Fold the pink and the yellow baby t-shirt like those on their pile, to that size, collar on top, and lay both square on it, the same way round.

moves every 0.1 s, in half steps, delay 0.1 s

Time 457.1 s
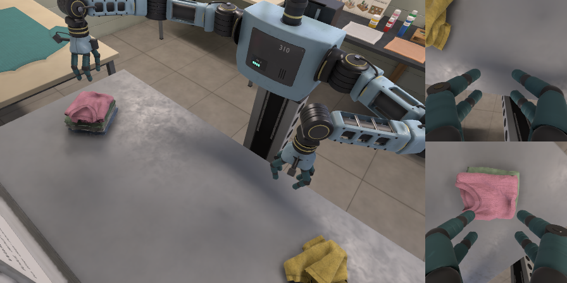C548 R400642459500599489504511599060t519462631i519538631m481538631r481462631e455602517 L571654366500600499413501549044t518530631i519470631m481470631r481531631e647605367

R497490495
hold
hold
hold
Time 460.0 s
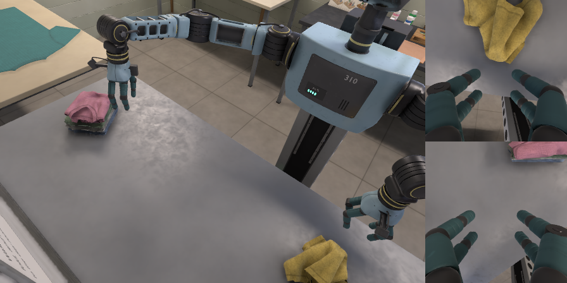C548 R441640423500599489504511599060t519462631i519538631m481538631r481462631e497602479 L612654330500600500413500549044t518530631i519470631m481470631r481531631e689605332

R523502493500504500500t500505500i500495500m500495500r500505500 L498500496
R534502489501508498500t500505500i500495500m500495500r500505500 L495500493
R548502482501510498500t500503500i500495500m500495500r500505500 L492500491500502500500
R559500478503514500500t500501500i500498500m500499500r500502500 L489498488
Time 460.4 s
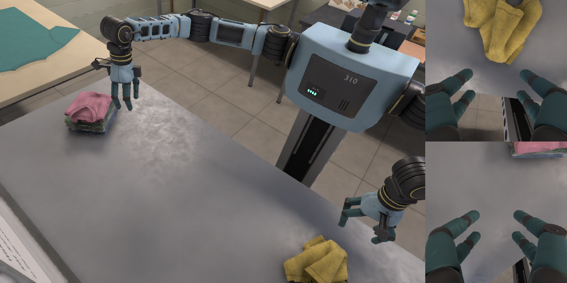C548 R444640421499599489507511599047t519469631i519532631m481532631r481468631e497602481 L612654329500600500413500549068t518542631i519458631m481458631r481542631e688605332

R571500473503516500500t500512497i500483496m500483496r500517496 L487498484
R581500470503518500500t500502500i500498500m500498500r500502500 L484496482500502500500
R589500467503518497500t500512497i500482495m500481495r500519495 L482496481
R596502464503520497500t500495501i500505501m500505501r500495501 L482496478499504502500
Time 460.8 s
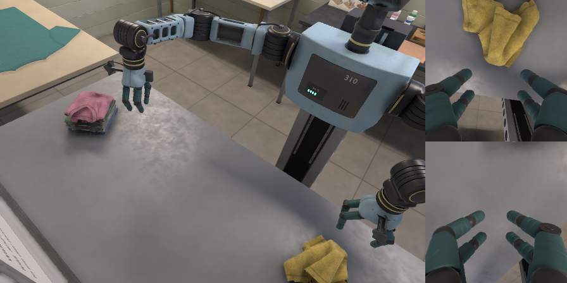C548 R455640417498600491515509598032t519476630i519523630m481524630r481476630e498602484 L610653327500600500413500550069t518543631i519457631m481457631r481542631e686605330

R604502461503522497500 L479496478
R609502457503524497500 L480494476499504502500
R613502456504524495500i500505501m500505501 L479494475
R616502455504526495500 L479494475500504500500
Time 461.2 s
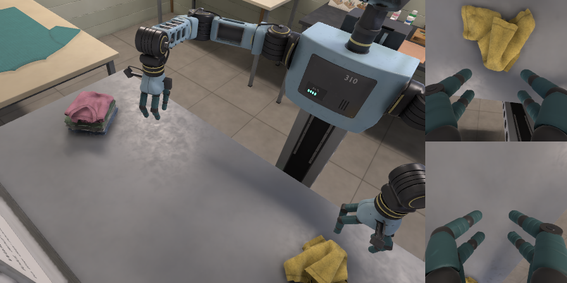C548 R470640412498600493526508596038t519472631i519527631m481527631r481473631e498603485 L606652323500600500414500551069t518543631i519457631m481457631r481542631e683605329

R616502455505526497500 L477494474
R618500456505526497500 L476494475
R616500455504526498500e493492461 L476494475499502502500
R615500457503524497500 L478496477499504502500
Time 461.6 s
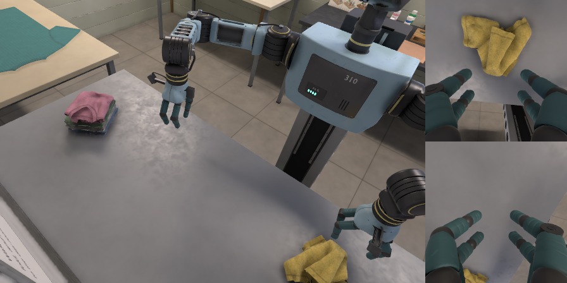C548 R487640405498600495539505592040t519472631i519528631m481528631r481472631e497603482 L603651319500600501415500553069t518543631i519457631m481457631r481542631e679605327

R612502457503524497500 L479496475
R607502460504524495500 L480496476500504500500
R601502461504522495500 L480494476
R594502463503520497500 L481496479
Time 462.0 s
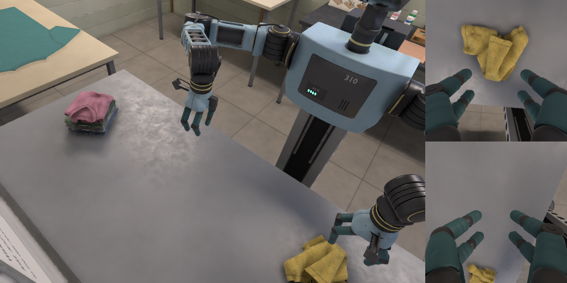C548 R504640399499600497551503586040t519472631i519528631m481528631r481472631e496602475 L599650315500600500416500554069t518543631i519457631m481457631r481542631e675605326

R586502467503518497500 L484496482499502502500
R577500472501516498500 L484496485499502502500
R567500477501514498500 L487496487
R556500481501512498500 L490498490
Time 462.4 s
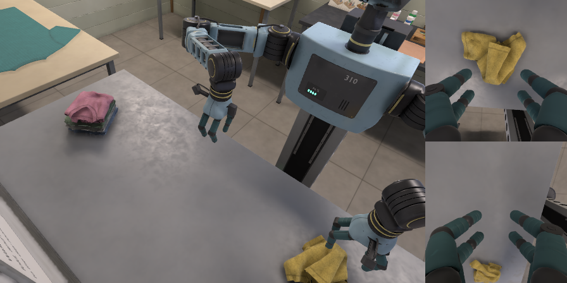C548 R517640394499600499559501581040t519472631i519528631m481528631r481472631e495602467 L597650312500600500417500555069t518543631i519457631m481457631r481542631e672605325

R543502486501510498500 L492498494500502500500
R529502490 L495500496
R517502495 L497500497
hold
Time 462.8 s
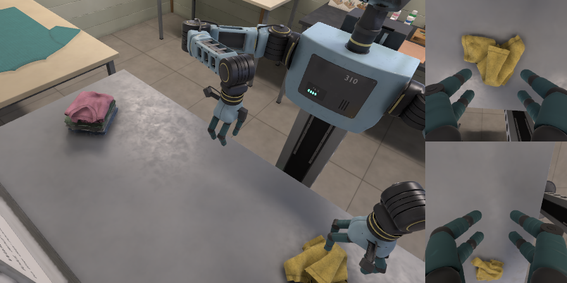C548 R523640391500600500563500578040t519472631i519528631m481528631r481472631e496602461 L595649311500600501417500556069t518543631i519457631m481457631r481542631e670605325

hold
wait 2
L499504502500504500500t500488500i500512500m500513500r500487500
L496508502498508499500t500487500
L493514502498516499500t500488500i500512500m500512500r500488500
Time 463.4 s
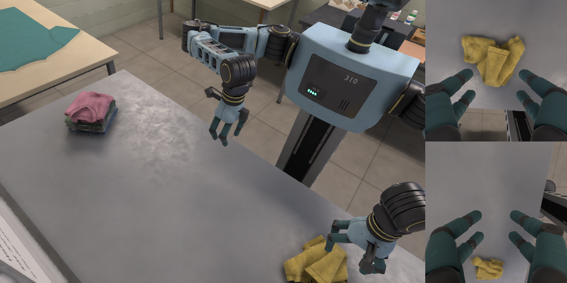C548 R524640391500600500563500578040t519472631i519528631m481528631r481472631e496602460 L595649311500600501418500557059t518537631i519462631m481462631r481537631e669605325

L487518503499524502500t500497500i500504500m500503500r500497500
L483524502499534502500t500488497i500518496m500518496r500482496
L477530502499540502500t500495500i500504500m500505500r500496500
L475534503500546500500t500498500i500503500r500498500
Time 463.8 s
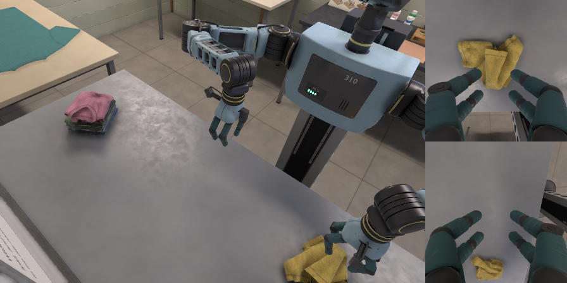C548 R524640391500600500563500578040t519472631i519528631m481528631r481472631e496602460 L593652311500600500425500567033t518525630i519475630m481476630r481524630e668606325

L475538503500548500500t500485496i500523492m500523492r500477492
L473540501500550500500t500501501i500499501m500498501r500501501
L475540503497550500500
L475540503497546500500
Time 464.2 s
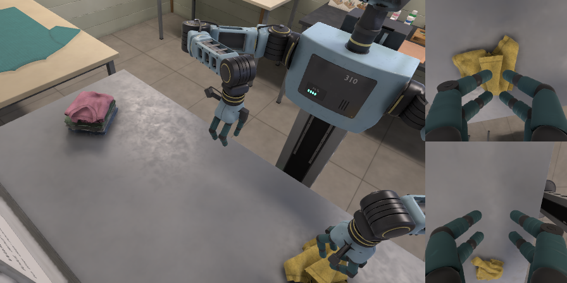C548 R524640391500600500563500578040t519472631i519528631m481528631r481472631e496602461 L589657310500600500444500583019t518519630i519484629m481485629r481515628e664608324

L477538502499542502500m500494501
L480536502500538500500
L482536500500536500500m500499500
L483538499500534500500e484506500
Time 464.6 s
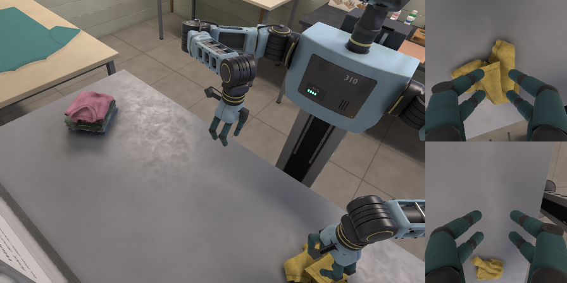C548 R524640391500600500563500578040t519472631i519528631m481528631r481472631e496602461 L585663311500600500464500593034t518525631i519475631m481475631r481524631e661610324

L484542500500534500500
L484544500499534502500
L484544500500534500500
L484542500499532502500
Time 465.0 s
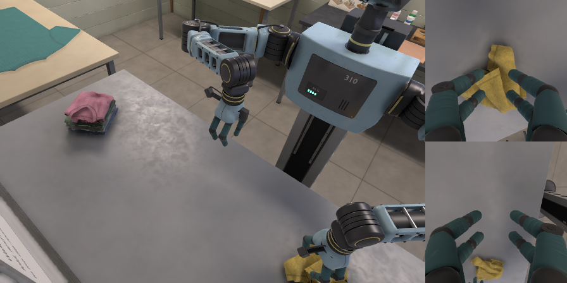C548 R524640391500600500563500578040t519472631i519528631m481528631r481472631e496602461 L583669310500600500481500598034t518525631i519475631m481475631r481524631e658611324

L484540500500528500500
L487536500499526502500
L489532501500522500500
L494526501500518500500
